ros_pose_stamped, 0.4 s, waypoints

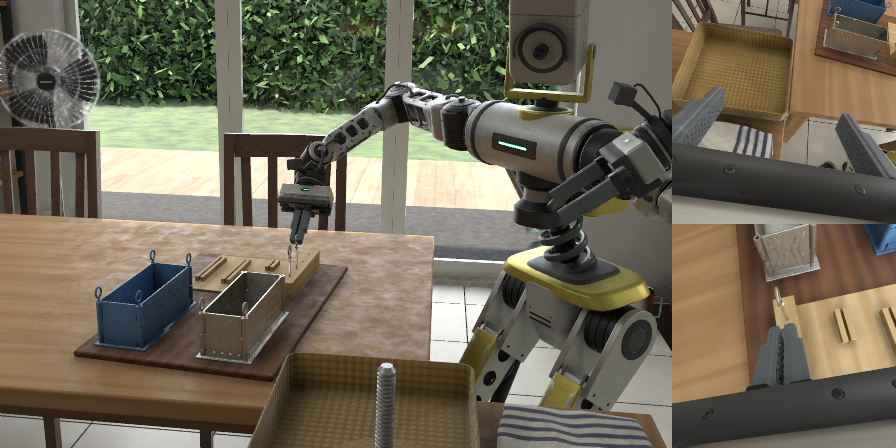R 374 -356 123, 50 53 -68, 73 -68 1, 3. L 339 357 367, 63 -48 -62, -63 -77 -4, 110. Base. Camera 1099 1088 635, -47 -83 -29, -87 49 1
right_pose: {position: {x: 0.3739, y: -0.3556, z: 0.1229}, orientation: {x: -0.841, y: -0.367, z: -0.367, w: 0.156}}
right_gripper: {position: 0.0033}
left_pose: {position: {x: 0.3389, y: 0.3572, z: 0.3673}, orientation: {x: 0.844, y: -0.311, z: 0.418, w: 0.129}}
left_gripper: {position: 0.1100}
base: {forward: 0.0000, left: 0.0000, turn_left: 0.000}

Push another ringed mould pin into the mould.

right_pose: {position: {x: 0.3851, y: -0.3367, z: 0.2110}, orientation: {x: -0.840, y: -0.367, z: -0.367, w: 0.156}}
right_gripper: {position: 0.0003}
left_pose: {position: {x: 0.3388, y: 0.3572, z: 0.3673}, orientation: {x: 0.844, y: -0.311, z: 0.418, w: 0.129}}
base: {forward: -0.0002, left: 0.0001, turn_left: 0.000}
